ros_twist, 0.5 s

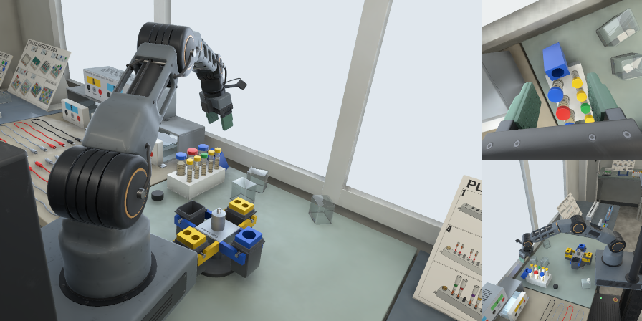R 685 130 207, 28 -11 -95, -37 -93 0, 63. Base. Camera -281 -369 591, 83 35 -43, 43 -90 9

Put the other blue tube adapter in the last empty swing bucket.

twist: {linear: {x: 0.000, y: 0.030, z: -0.080}, angular: {x: 0.02, y: 0.06, z: 0.40}}
gripper: {position: 0.063}
cmd_vel: {linear: {x: 0.000, y: 0.000}, angular: {z: 0.000}}
